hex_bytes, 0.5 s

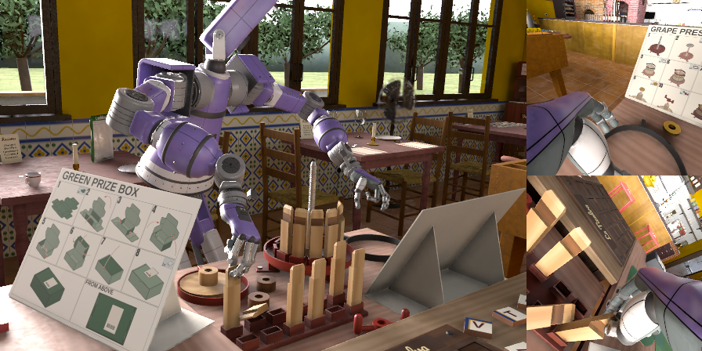R -48 451 1069, -28 94 -21, 60 0 -80, 2, tips 15 38 124, 26 55 125, 6 56 125, -9 35 63. L 377 483 1726, -6 82 -57, -100 0 9, 68, tips 15 -5 125, 24 -88 125, 6 -88 125, -10 -41 65. Base. Camera 616, 1 22 98, 100 -3 0

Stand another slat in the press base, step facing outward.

79C71946680180080EFFF80080080080080080080080080080080080080080080080080080049A800800800800800800800800800800800800800800800
